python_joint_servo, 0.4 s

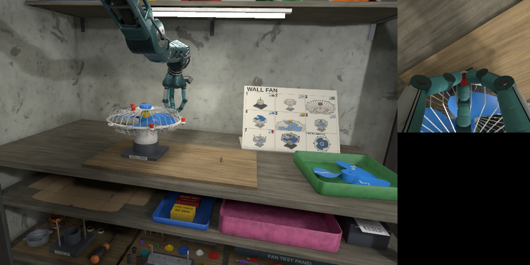R joints -42 47 44 24 -59 140, 498 426 167, 0 0 -100, -25 -97 0, 8, tips 0 -12 150, 11 6 151, -11 6 151. Torso joints 835. Base. Camera 13 -514 370, 53 81 -27, 84 -54 5
arm.servo_j([-0.730, 0.827, 0.774, 0.428, -1.033, 2.438])
arm.gripper.move(0.008)
arm.move_thumb(0.000, -0.012, 0.150)
arm.move_index(0.011, 0.006, 0.151)
arm.move_middle(-0.011, 0.006, 0.151)
torso.move(0.835)
base.move(0.000, 0.000, 0.000)

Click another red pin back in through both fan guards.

arm.servo_j([-0.729, 0.837, 0.740, 0.431, -1.016, 2.430])
arm.gripper.move(0.010)
arm.move_thumb(0.000, -0.014, 0.150)
arm.move_index(0.012, 0.007, 0.151)
arm.move_middle(-0.013, 0.007, 0.151)
